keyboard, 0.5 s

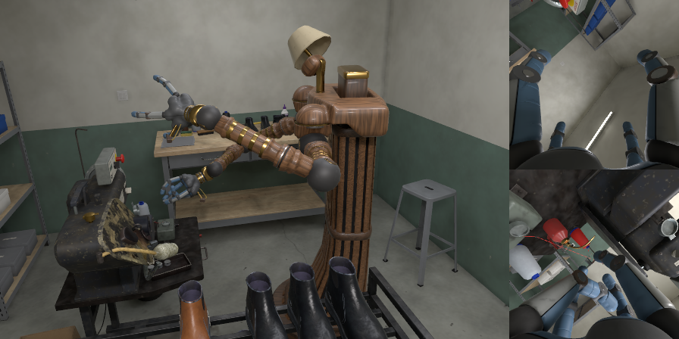R -476 830 1822, -85 37 -38, -33 -93 -16, 0, tips 0 34 122, 22 -9 185, 0 38 179, -23 -9 185. L -360 299 1473, -70 0 71, -71 4 -70, 195, tips 0 110 179, 110 0 179, 0 -110 179, -110 0 179. Base. Camera 1823, -1 36 93, 100 4 0

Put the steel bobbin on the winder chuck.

R> a17 f71 w58 q4
